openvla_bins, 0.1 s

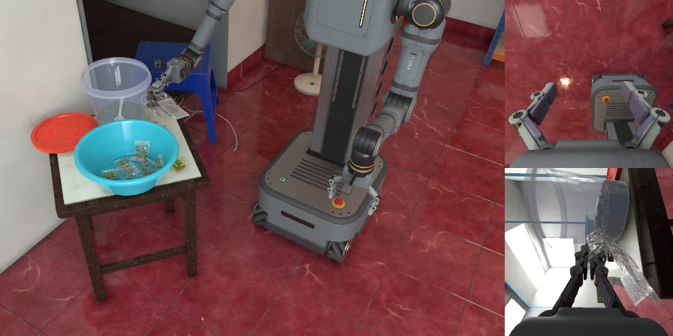R -328 -285 1738, -42 58 -70, -5 75 66, 1. L 280 105 1429, -5 75 66, -86 -36 35, 106. Camera 1538, 6 -75 -66

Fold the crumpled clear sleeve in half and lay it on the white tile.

127 129 129 125 131 124 1 128 128 128 128 128 128 255
